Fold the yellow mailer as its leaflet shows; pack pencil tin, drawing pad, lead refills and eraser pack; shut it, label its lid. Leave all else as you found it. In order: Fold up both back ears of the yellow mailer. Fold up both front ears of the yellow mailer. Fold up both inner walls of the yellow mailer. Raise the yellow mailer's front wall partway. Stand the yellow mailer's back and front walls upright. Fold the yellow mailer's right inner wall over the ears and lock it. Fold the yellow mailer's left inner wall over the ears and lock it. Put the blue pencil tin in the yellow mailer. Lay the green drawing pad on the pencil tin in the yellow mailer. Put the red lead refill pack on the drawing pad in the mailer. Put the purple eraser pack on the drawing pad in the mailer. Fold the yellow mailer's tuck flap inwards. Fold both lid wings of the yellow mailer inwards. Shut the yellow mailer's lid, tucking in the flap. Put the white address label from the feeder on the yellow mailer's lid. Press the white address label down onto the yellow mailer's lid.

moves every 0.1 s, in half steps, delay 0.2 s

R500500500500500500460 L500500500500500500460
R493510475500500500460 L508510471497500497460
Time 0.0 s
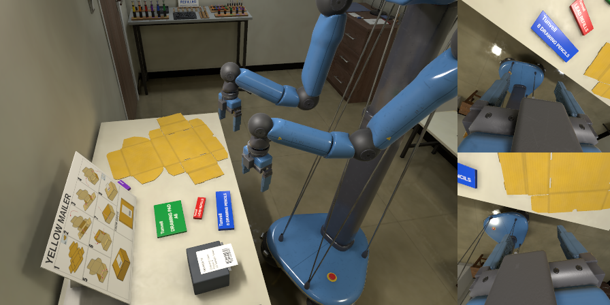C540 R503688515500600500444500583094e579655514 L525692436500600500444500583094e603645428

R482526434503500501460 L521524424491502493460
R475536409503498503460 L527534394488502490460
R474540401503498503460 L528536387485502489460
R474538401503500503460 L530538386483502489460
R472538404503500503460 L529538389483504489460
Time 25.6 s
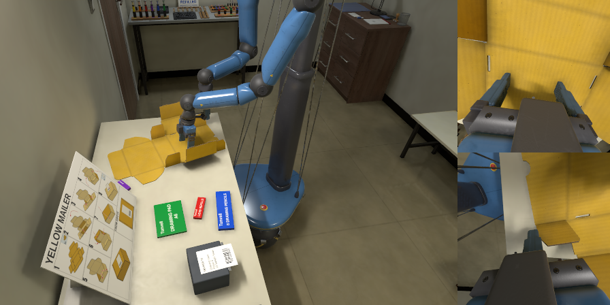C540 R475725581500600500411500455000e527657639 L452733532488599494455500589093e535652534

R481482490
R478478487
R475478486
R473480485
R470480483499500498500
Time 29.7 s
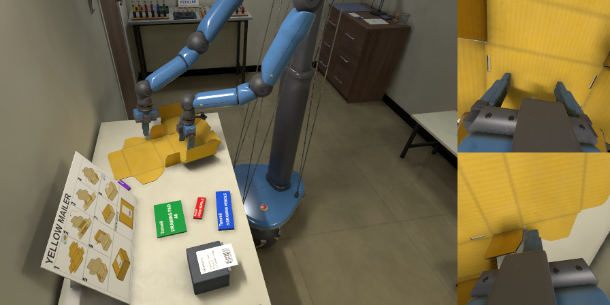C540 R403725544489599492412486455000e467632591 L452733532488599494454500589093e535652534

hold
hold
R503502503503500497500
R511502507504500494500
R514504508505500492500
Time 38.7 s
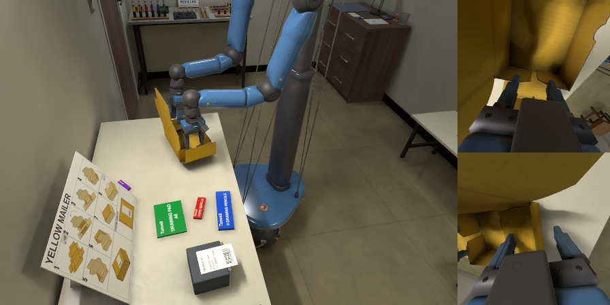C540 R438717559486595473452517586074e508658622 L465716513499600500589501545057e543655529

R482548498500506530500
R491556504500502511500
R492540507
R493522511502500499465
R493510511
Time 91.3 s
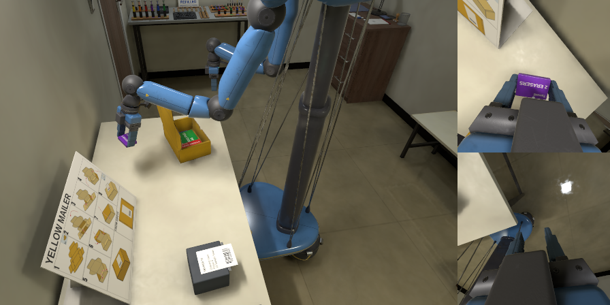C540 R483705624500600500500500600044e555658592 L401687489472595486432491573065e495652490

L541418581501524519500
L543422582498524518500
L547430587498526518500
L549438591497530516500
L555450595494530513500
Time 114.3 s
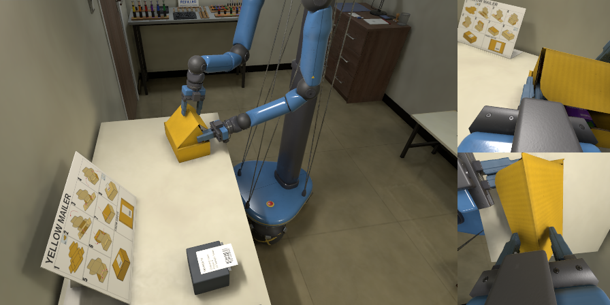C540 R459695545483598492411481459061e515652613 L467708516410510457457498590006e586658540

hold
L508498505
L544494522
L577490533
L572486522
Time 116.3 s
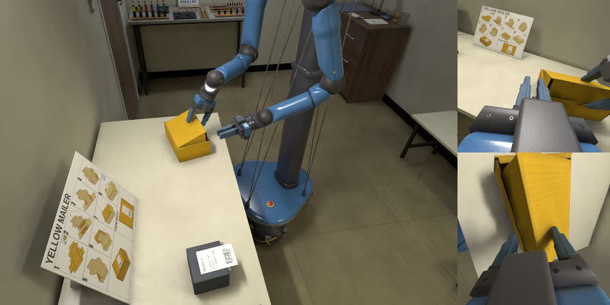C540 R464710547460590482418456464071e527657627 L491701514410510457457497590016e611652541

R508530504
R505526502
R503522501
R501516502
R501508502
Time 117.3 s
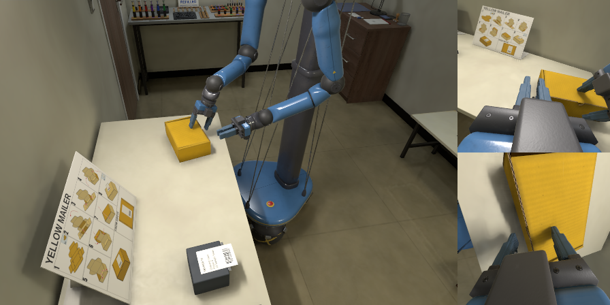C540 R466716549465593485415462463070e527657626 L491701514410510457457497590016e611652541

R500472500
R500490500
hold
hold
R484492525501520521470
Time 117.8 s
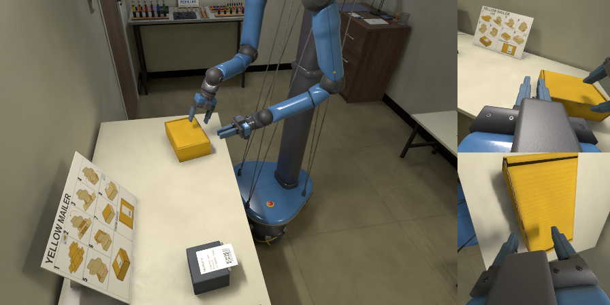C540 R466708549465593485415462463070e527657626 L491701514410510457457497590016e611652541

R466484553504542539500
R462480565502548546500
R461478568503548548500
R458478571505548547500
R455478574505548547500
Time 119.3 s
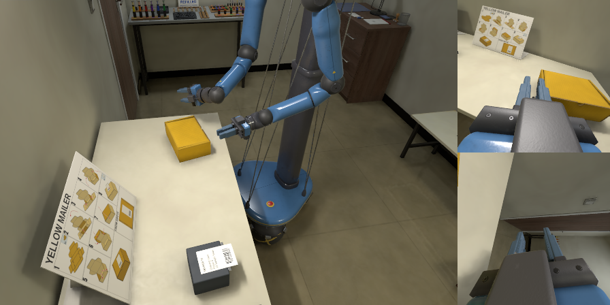C540 R442696589421530553475405517040e527657626 L491701514410510457457497590016e611652541

B503504505
B507510513
B513517522
B518524531
B522531539
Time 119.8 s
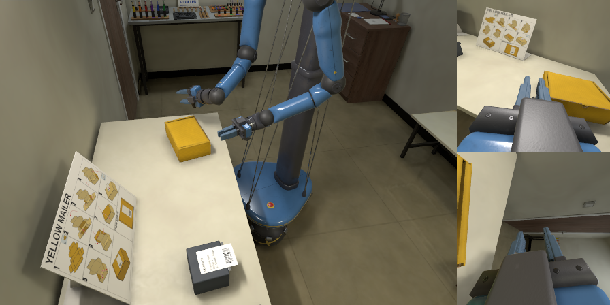C540 R442696583419531550474405516040e526657622 L493701509412510455454498589016e612652540

B526537547
R500500496500500500500 B529542553
B532547559
R502498499 B534550563
B535553567
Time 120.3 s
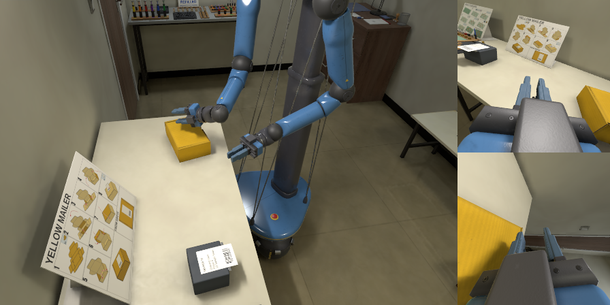C540 R442697536412531535471405512040e519657592 L505701472421510440439498579016e617652525

B536555570
B537557571
B538557571
B537556570
B536553568
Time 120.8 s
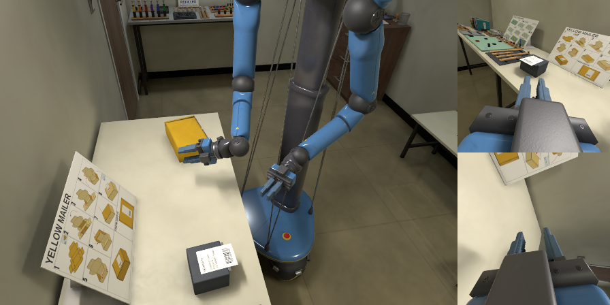C540 R459696467406531511469405504040e518657543 L537701422439510421421498561016e630652503

B534550564
B532547560
B529542554
B525537547
B522531540
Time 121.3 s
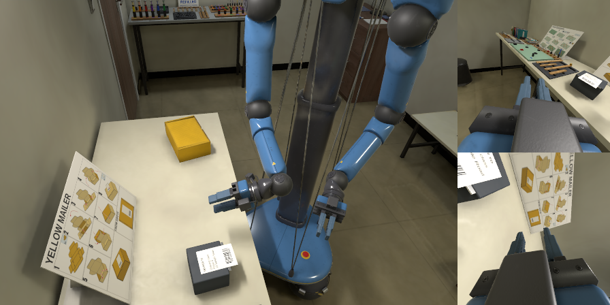C540 R491696408406531487470405496040e529657495 L578701384461510409408497539016e648652485

B518525532
B513517523
B508510514
B503504506
hold
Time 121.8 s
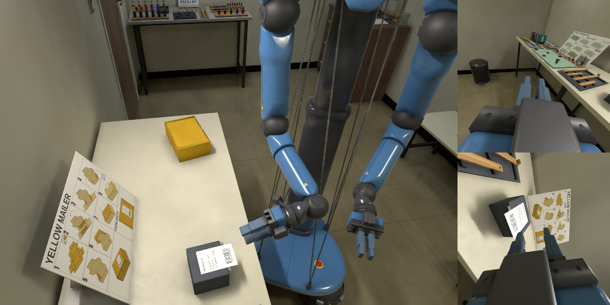C540 R513696382408531476471405492040e541657471 L602701369473510404404497527016e660652477

hold
hold
hold
hold
hold
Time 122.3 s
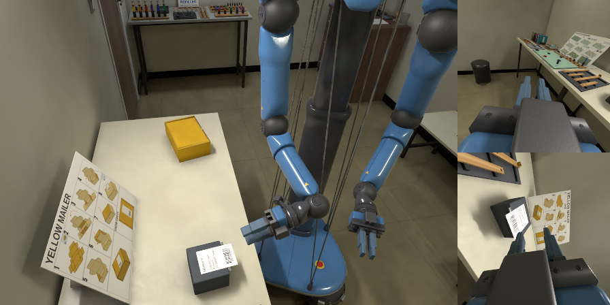C540 R513696382408531475470405492040e542657469 L602701369473510404404498527016e661652477

hold
hold
hold
R503528503
R507558506
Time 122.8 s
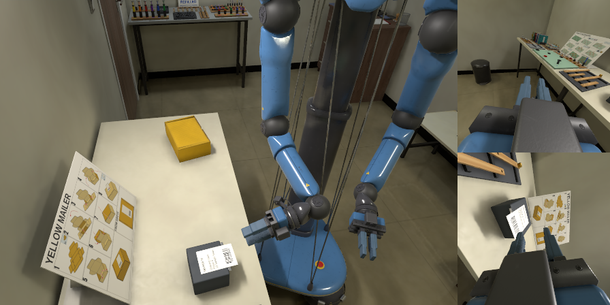C540 R513696382408531475470405492040e542657469 L603701369473510404404497527016e661652477

R507568506
R503562503
R494540502
R489516498
R491502499
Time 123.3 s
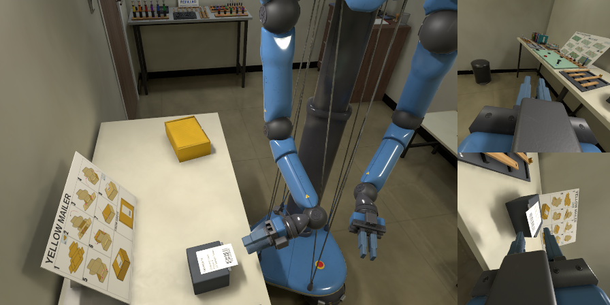C540 R514711383408530475471405492040e544656465 L603701369473510404404497527016e661652477

R496500500
hold
hold
R486500497500498500500
R471502492
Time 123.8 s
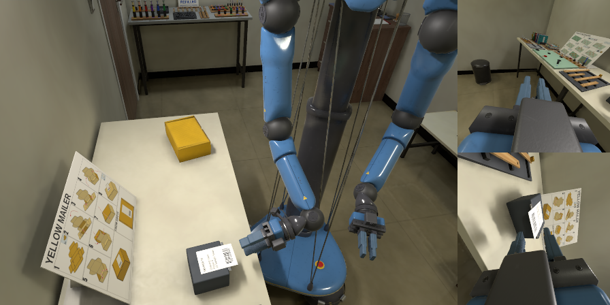C540 R513712382408531475470405492040e544656464 L603701369473510404404497527016e661652477

R465504492500498500500
R465504492
R469502492
R478502493
R488502496
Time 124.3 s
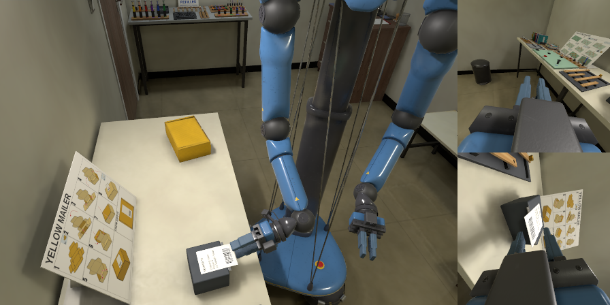C540 R505713381409531474470405491040e542656464 L603701369473510404404498527016e661652477

hold
R500498500
R500498500500500500460
hold
hold
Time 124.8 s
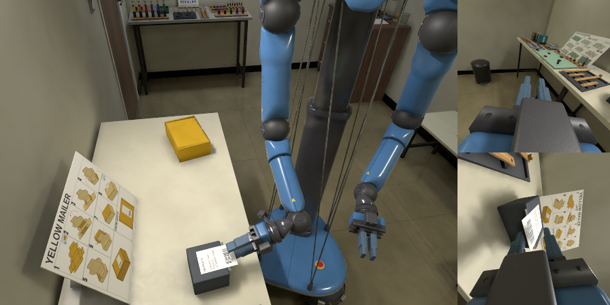C540 R502713380409531473470405491040e541656464 L603701369473510404404497527016e661652477

hold
hold
hold
hold
hold
R500496500
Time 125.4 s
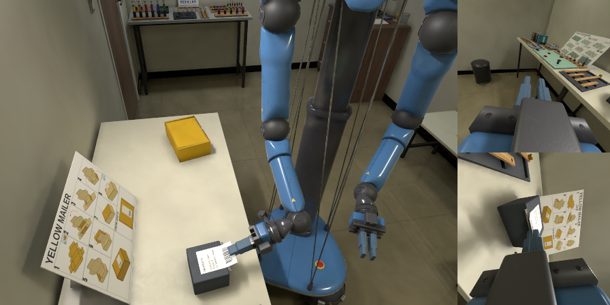C540 R502713380409531474470405491000e541656464 L603701369473510404404497527016e661652477

R504484500
R510468503
R517452506
R522444507
R525442510
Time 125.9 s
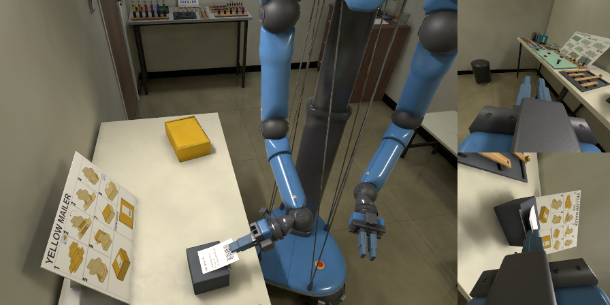C540 R504708380409531473470405491000e541657466 L603701369473510404404497527016e661652477

R524444508
R515468505
R504490500
hold
hold
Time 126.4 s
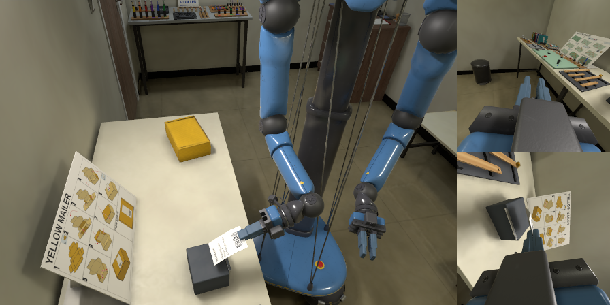C540 R509696382409531473470405491000e541658471 L603701369473510404404497527016e661652477

R522490496498476501500 L467494493498506477484
R546482491497452503500 L435488486498512456500
R553480493495446504500 L430486484498512449500
R553480493495446504500 L439490484497510448500
R555478492495446504500 L447492484499510447500
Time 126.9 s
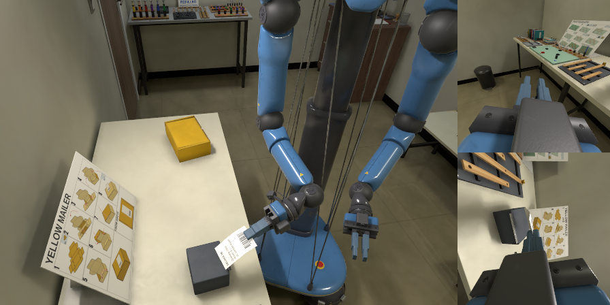C540 R516693380417529453474404486000e539658479 L594700367471515406407518532016e661653473

R559476491495446504500 L451492482505512449500
R562476490497448503500 L452490480507512450500
R565476491497448503500 L450492480510514453500
R565476491495448504500 L450492480514516456500
R553480493497458503500 L448492481516518458500
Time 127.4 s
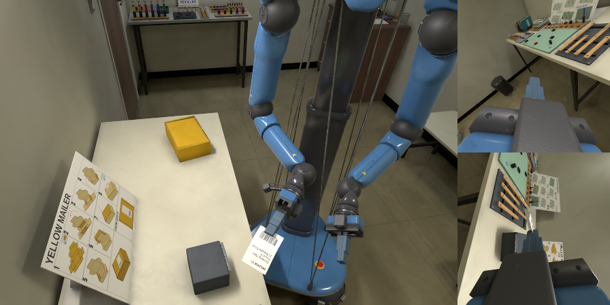C540 R532687378449525417486403480000e531657497 L579697362472531409429557542000e656656464

R526490497 L445492480521522460500
L442490477524526461500
R499500498500498500500 L435488475528532462500
L431488477532538460500
L430486477535544461500
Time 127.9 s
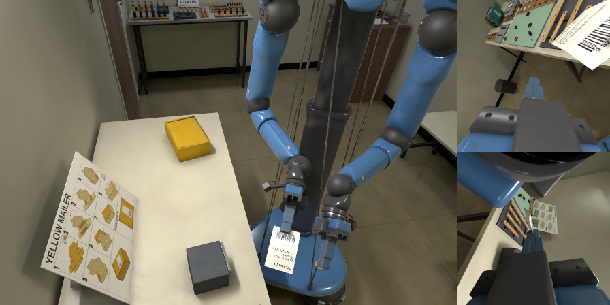C540 R541683377470522407493403479000e529656504 L564694356471557423465568564000e644658454

L428484480534548464500
L429482482530550465500
L430480484527550464500
L426478485524548461500
L426478485518544461500
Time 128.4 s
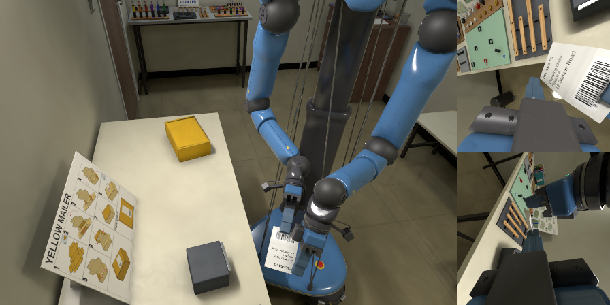C540 R541683376470522407493403479000e529656504 L544690350471586458521548585000e620654432

L452484490510528475500
hold
hold
hold
L503498501500500500500
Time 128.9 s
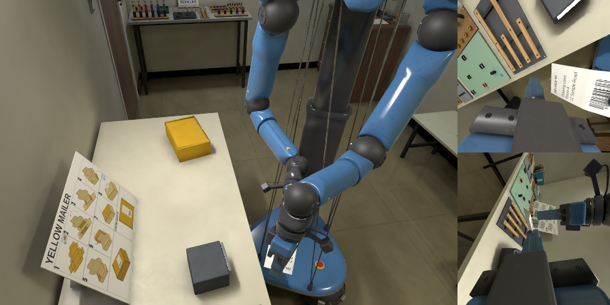C540 R540684376470523407493403479000e529656504 L531687348483595474552531580000e600642416

hold
R497502499
R497502499
hold
hold
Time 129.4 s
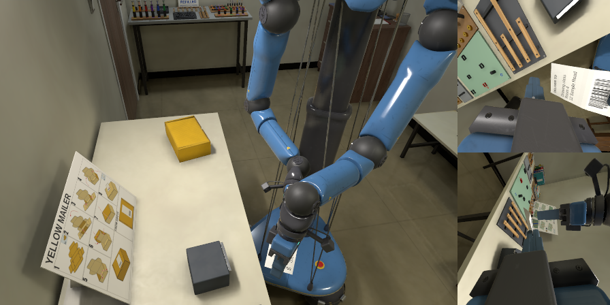C540 R541684376470523407493403479000e529656504 L531686348483595474552531580000e600642416

hold
R500500500 B499499499
B497497494
B493493487
B488488480
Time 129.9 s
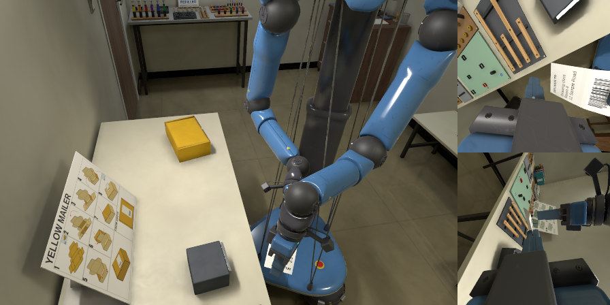C540 R540684377470523407493403479000e529656504 L531686348483595474552531580000e600642416

B484484474
B481480467
B477477461
B474474456
B471472452
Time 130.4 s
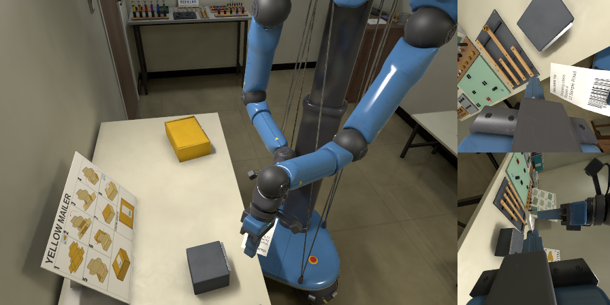C540 R524684393461523411491403479000e526656518 L513686365481595476560531574000e590642424

B469470448
B467469444
B465467441
B463466439
B463465438
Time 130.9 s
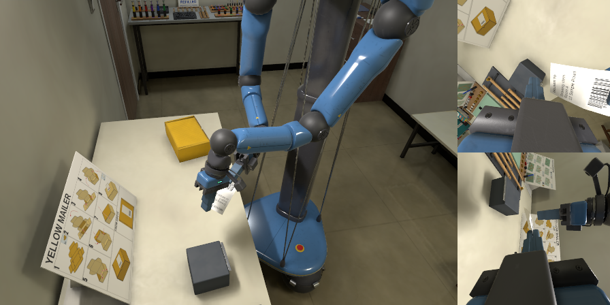C540 R498684430444523420487403482000e525656552 L481687406476595481573531561000e569642447

B463465438
B463465439
B464466440
B466467442
B468469445
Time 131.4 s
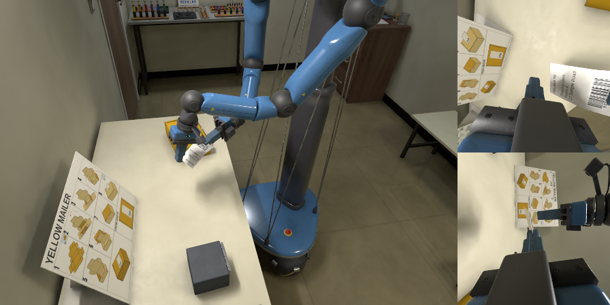C540 R477684482427523436483403485000e532656593 L454687462473595486586531542000e550642481

B469471448
B472473453
B475475458
B479479463
B483483469
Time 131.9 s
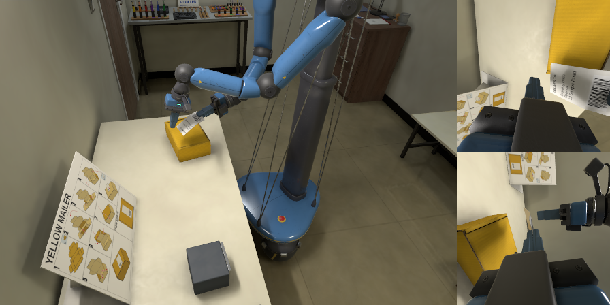C540 R469684527415522452480403489000e546656626 L443686512470595492592531524000e540642513

B487486476
B490489483
B494494490
hold
hold
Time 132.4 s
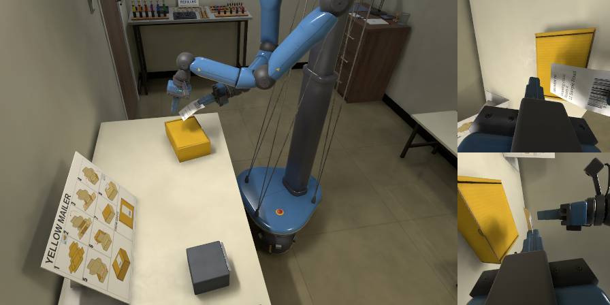C540 R468684550411522460480403491000e555656642 L441686537470595495594531515000e538642530

hold
hold
hold
hold
R473544491 L500532504
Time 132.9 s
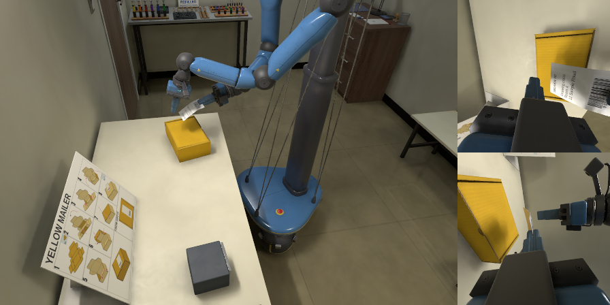C540 R468684549411523460479403491000e556656643 L441687537470595495594531515000e538642531

R447588479500502500500 L499566503
R457588482 L498580501
R479570491 L498574501500502500500
R494562496 L501544502
R501558502 L501510504
